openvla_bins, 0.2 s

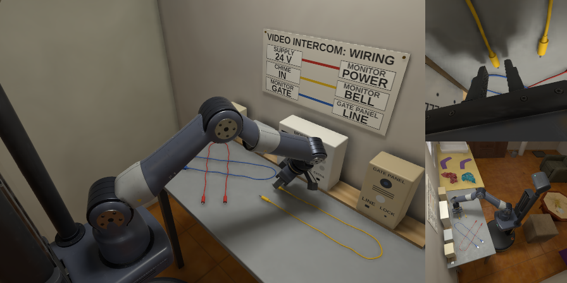R 246 151 1049, -27 55 79, -70 45 -55, 30. Base. Camera 768, -8 -82 -56

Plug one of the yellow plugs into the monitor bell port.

129 135 132 128 128 128 70 128 128 128
